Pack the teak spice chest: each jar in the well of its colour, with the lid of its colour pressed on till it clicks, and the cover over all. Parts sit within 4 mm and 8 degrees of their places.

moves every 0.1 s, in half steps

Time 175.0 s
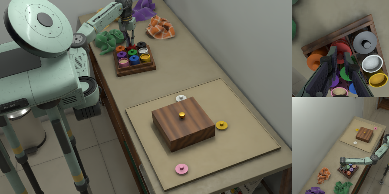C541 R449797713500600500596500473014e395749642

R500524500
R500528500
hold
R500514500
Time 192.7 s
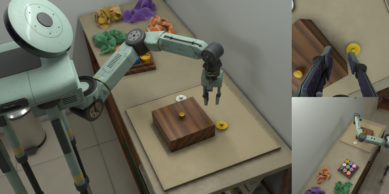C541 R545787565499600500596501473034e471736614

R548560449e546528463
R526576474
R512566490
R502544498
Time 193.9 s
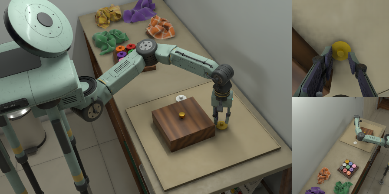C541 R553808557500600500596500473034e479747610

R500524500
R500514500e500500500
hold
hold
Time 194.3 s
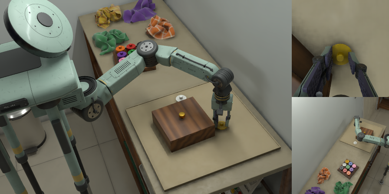C541 R553811557500600500596500473034e480748610

hold
hold
R500500500500500500467
hold
hold
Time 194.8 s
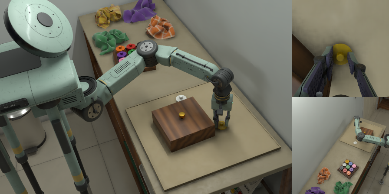C541 R553811557500600500596500473027e480748610

hold
hold
hold
hold
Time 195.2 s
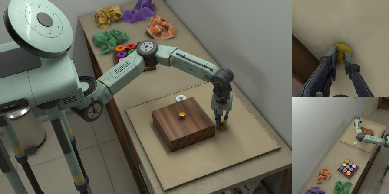C541 R553811557500600500596500473014e480748610

hold
R500498500
R500482500
R498460502
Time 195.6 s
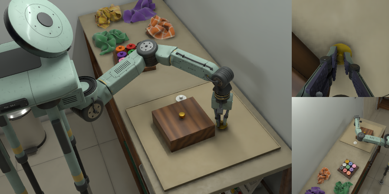C541 R553809557500600500596500473014e479747610

R492432513
R484416528e476458510
R468426552e457460530
R452450572e442472548
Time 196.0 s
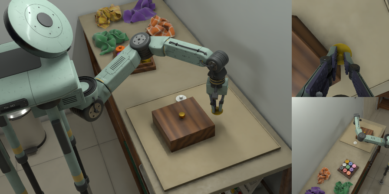C541 R547793565500600500596500473014e474740613

R444470584e430484558
R441482590e426490557
R441488592e425496553
R441490592e422498548
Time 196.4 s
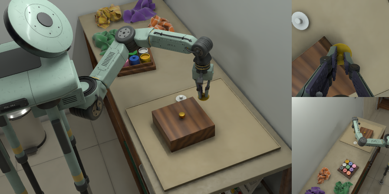C541 R536789582500600500596500473014e457737626

R441490592e420500544
R439490594e419502540
R441490590e422506534
R441490592e423504528
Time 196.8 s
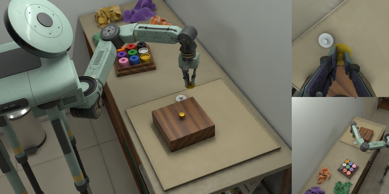C541 R521786605500600500596500473014e439738635

R441490592e426502523
R441490590e428506519
R441490590e431508516
R441490590e431508512
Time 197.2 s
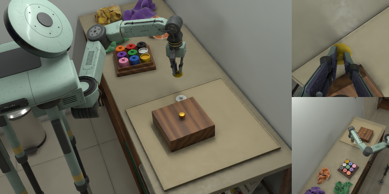C541 R508784625500600500596500473014e423739640

R441490592e434506508
R441490592e441506505
R441490590e445504502
R441490590e449504500
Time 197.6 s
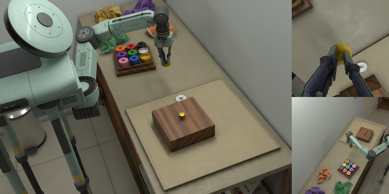C541 R495782645500600500596500473014e409741641

R441490592e456506499
R441490592e460506498
R441490592e464502496
R444492588e472502498
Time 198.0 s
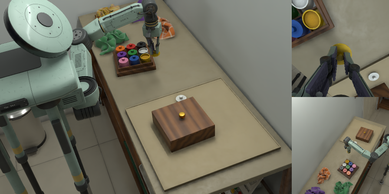C541 R482779665500600499596500473014e400742641

R441498590e476506498
R441508590e480510499
R449530579e482518501
R462548561
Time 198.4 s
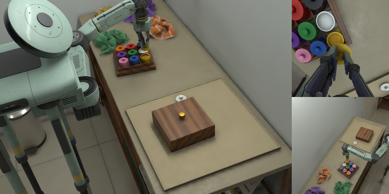C541 R471784683500600499596500473014e395745641

R478548535
R492538511
R500520500
hold
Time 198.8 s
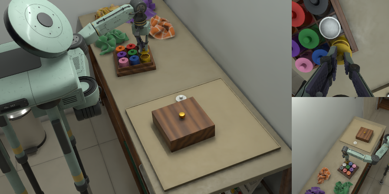C541 R469790686500600500596500473014e393749641

hold
hold
R502514498
R502528498
R500532500
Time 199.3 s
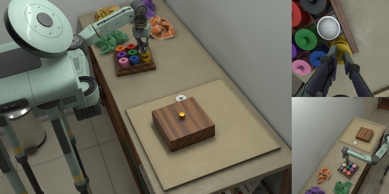C541 R469794686500600500596500473014e393751642

R500528500e496508501
R500524498
R500520498
R500520500
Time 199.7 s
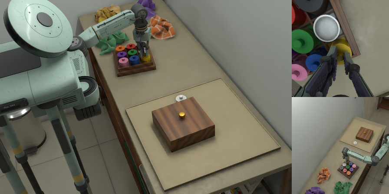C541 R469798686500600500596500473014e392753642

R500524502
R500528502
hold
R500514502
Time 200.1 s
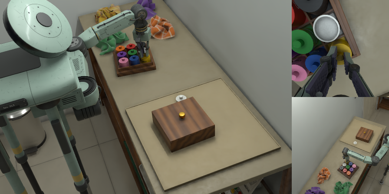C541 R469799686500600500596500473014e392754642

R500500502
R500498500
hold
hold
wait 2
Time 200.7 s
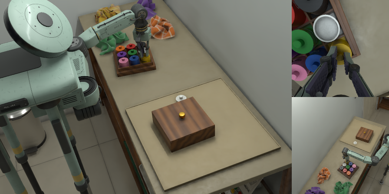C541 R469799686500600500596500473014e392754642

hold
R500498500
hold
R500498500
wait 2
R500498500500500500516
hold
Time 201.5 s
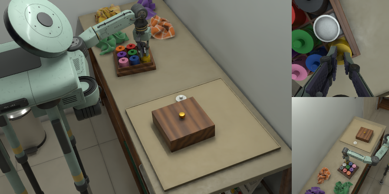C541 R469798686500600500596500473014e392753642

R500500500
hold
hold
hold
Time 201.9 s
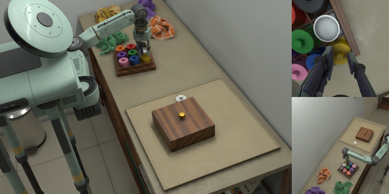C541 R469798686500600500596500473030e392753642

hold
hold
R500482500500500500503
R503464492e505476497
R517450466e507468495
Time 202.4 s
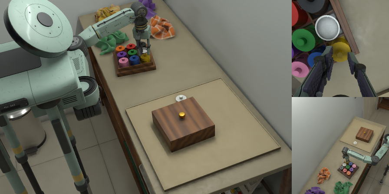C541 R469794685500600500596500473033e392751642

R534450438e509472495
R545468420e512480498
R548490410e514488500
R551504405e518496503
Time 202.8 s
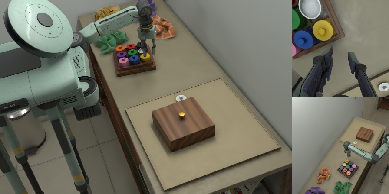C541 R478787669500600500596500473033e395746641

R551508405e524498504
R552512403e530500505
R551512407e534498503
R551512405e544494503
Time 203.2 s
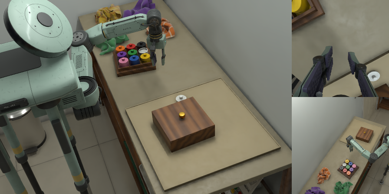C541 R489790648500600501596501473033e401745642

R551512405e544496503
R551512405e550496502
R551512405e557494499
R549514408e561496497
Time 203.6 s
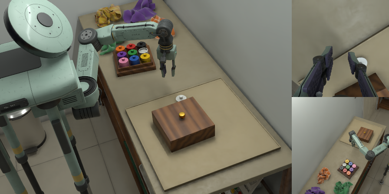C541 R501792627499600501596501473033e413744642

R549520408e563498496
R545530418e561504495
R540538427e557512495
R523540457e533516499
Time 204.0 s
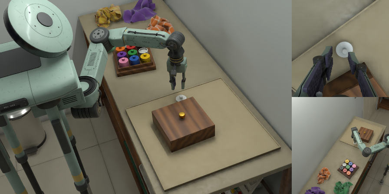C541 R510798609499600500596501473033e426744641

R508532487
R500518500
hold
hold
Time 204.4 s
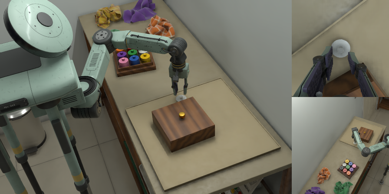C541 R511803607500600500596500473033e428747641

hold
R500512502
R500524502
R500534502
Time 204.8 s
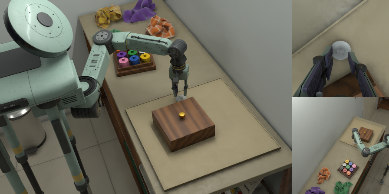C541 R511806607500600500596500473033e428748641

R500534500
R500524500
R500514500
R500506500
